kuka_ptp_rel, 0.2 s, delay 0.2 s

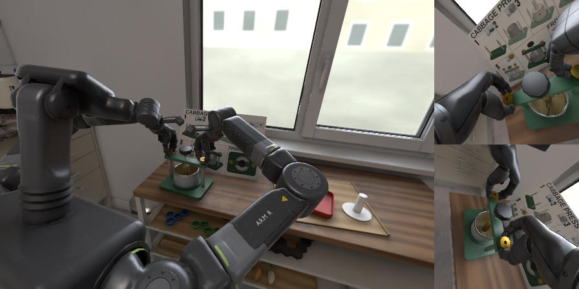R joints 117 33 -80 92 94 -69 9, 585 -48 153, 0 0 -100, 61 79 0, 27, tips 15 25 124, 24 67 125, 7 68 126, -10 40 58, -22 40 52. L joints 128 32 -92 102 73 -90 79, 586 109 155, 0 0 -100, -98 -19 0, 27, tips 15 -25 124, 24 -67 125, 6 -68 125, -10 -42 56, -22 -42 51. Torso joints 111. Base. Camera -25 -341 539, 84 33 -43, 38 -93 3

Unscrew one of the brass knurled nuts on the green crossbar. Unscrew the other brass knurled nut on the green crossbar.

R: PTP_REL {A1 3.78, A2 -4.36, A3 -4.02, A4 0.88, A5 -5.59, A6 -8.87, A7 24.20}
R: GRIP(35.3)
R: SET_ring({ring_x 0.0, ring_y 0.4, ring_z 1.8})
R: SET_little({little_x -0.2, little_y -0.7, little_z 2.4})
L: PTP_REL {A1 -3.18, A2 2.49, A3 3.23, A4 -4.16, A5 10.92, A6 6.85, A7 -27.60}
L: GRIP(35.4)
L: SET_ring({ring_x 0.1, ring_y 0.6, ring_z 5.1})
L: SET_little({little_x 1.0, little_y 1.1, little_z 4.0})
